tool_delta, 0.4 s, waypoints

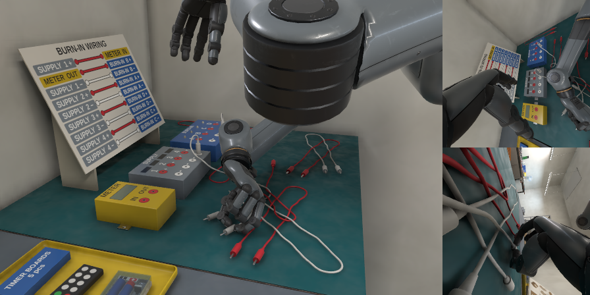R 17 415 658, -46 70 -55, 61 -20 -77, 0, tips 17 33 108, 25 55 109, 6 45 63, -14 43 56. L -36 91 725, -16 98 -14, 38 -7 -92, 96, tips 17 13 122, 29 -106 123, 6 -107 125, -18 -107 121. Base. Camera 424, 0 35 94, 100 0 0

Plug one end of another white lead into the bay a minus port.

R506497506500500500501t502511494i499490494m500500500r500500500 L500500500 B500500500
